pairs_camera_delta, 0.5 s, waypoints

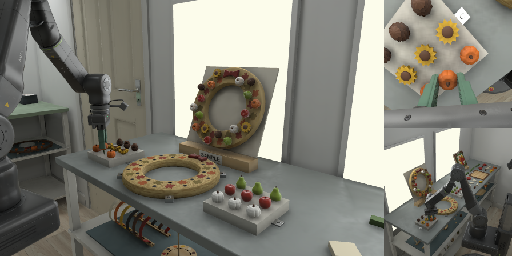R -332 61 1107, 1 97 23, 12 23 -97, 29. Base. Camera 384, 0 -97 -23

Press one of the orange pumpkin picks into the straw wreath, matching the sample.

position x=+49 y=-22 z=-70 grip=-10
